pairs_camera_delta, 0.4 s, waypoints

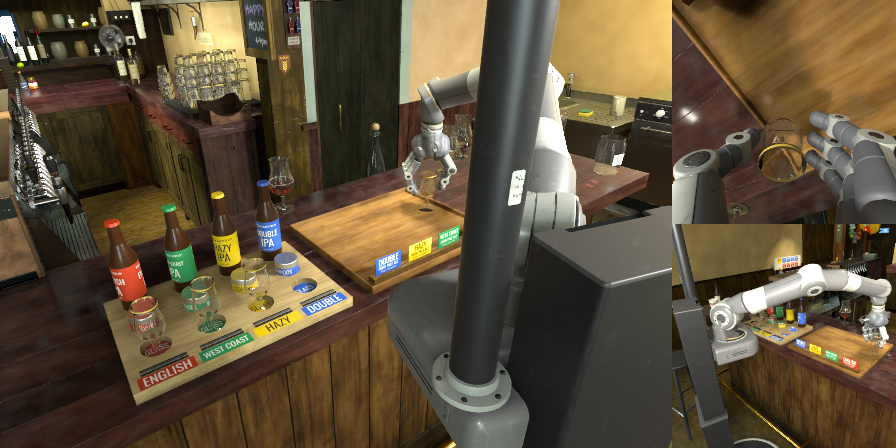R 286 -124 1377, 4 84 54, -100 3 4, 63, tips 0 -44 176, 30 42 178, 0 42 178, -30 42 178. Base. Camera 622, -4 -89 -46

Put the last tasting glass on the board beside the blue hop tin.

position x=+0 y=+7 z=+4 rotation rx=+0.2 ry=-0.1 rz=+0.0 grip=-5 thumb thumb_x=+0 thumb_y=+4 thumb_z=+0 index index_x=+0 index_y=-3 index_z=+0 middle middle_x=+0 middle_y=-4 middle_z=+0 ring ring_x=+0 ring_y=-4 ring_z=+0 | base forward=+0 left=+0 turn_left=+0.0
